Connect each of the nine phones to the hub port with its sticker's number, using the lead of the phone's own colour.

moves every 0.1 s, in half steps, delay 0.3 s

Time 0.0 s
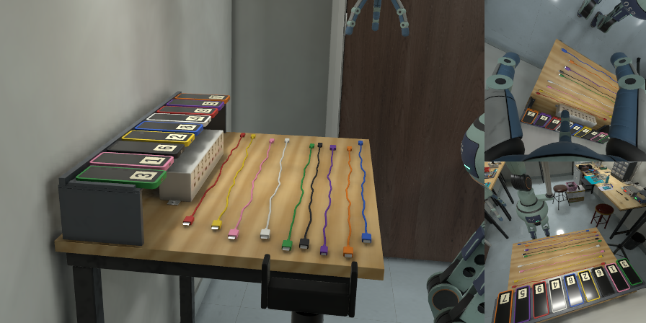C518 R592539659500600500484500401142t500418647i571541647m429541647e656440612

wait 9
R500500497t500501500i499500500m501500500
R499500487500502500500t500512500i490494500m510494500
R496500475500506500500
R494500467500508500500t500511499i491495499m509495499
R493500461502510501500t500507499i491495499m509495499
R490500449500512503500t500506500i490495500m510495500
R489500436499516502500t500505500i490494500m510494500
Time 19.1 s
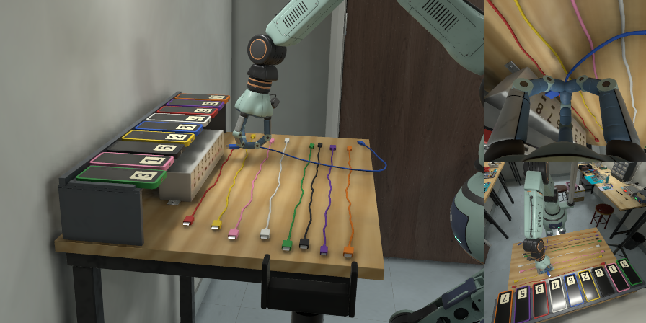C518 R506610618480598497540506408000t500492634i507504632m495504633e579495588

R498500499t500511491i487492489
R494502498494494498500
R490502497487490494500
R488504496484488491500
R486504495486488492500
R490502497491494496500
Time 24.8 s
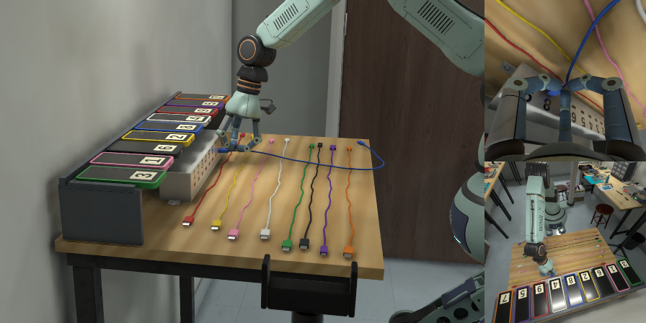C518 R499611614479597491515494401013t500485632i512507632m488507632e576498588

R515472496
R519472487501498498500
R523472477501496498500
R529474459501490498500
R533476440501484498500
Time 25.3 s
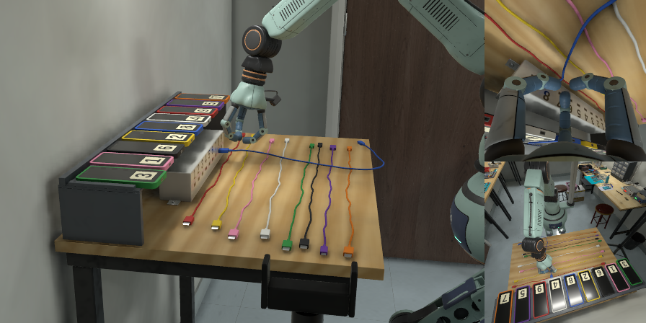C518 R503604613479597491516494401016t500484633i513508633m486508633e580494587

R535482422501480498500
R538488412502478497500
R539492407504474498500
R537494406504472498500
R537496406502472497500
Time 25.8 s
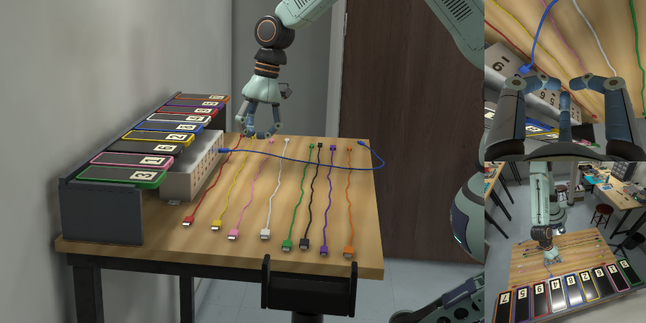C518 R512598598481598490528496404015t500484633i513508633m486508633e587485580

R535496405502472497500
R535498405502472497500
R537498406502470497500
R536496408504470498500
R537496406505470496500
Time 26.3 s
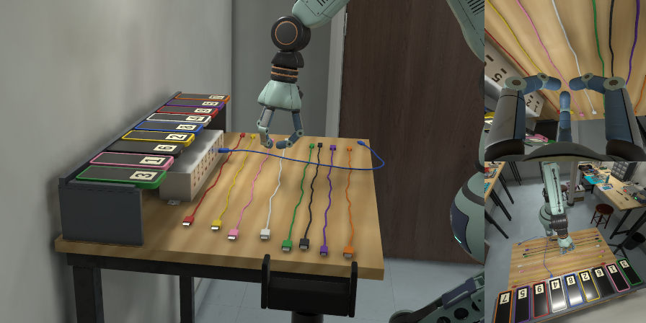C518 R522596572486598490552499415015t500484633i513508633m486508633e595477569

R536498403503470495500
R536498403502470497500
R537498406502470497500
R537496406502472497500
R535496405502472497500
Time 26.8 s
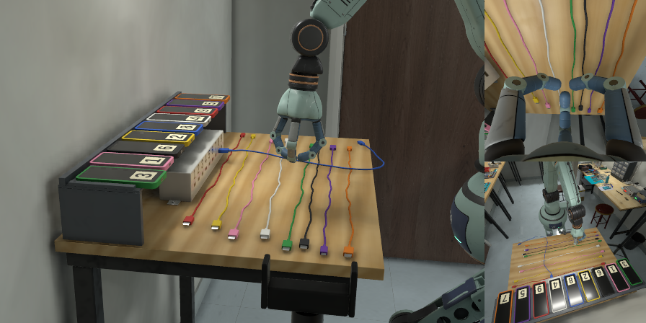C518 R533596545491599491574500433015t500484633i513508633m486508633e601474561

R536496403502472497500
R535498405502474497500
R536498408501476498500
R533498415501478498500
R529498425501480498500
